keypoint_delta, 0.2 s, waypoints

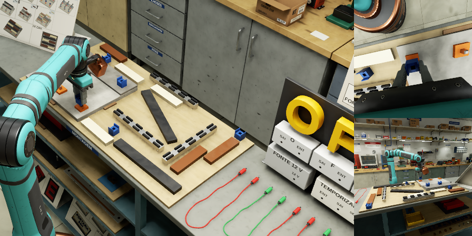R -303 1181 1431, 0 100 0, -70 0 71, 30. Camera 2119, 3 66 75, 100 -5 0

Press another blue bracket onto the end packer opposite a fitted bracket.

R500516500493500508506500494
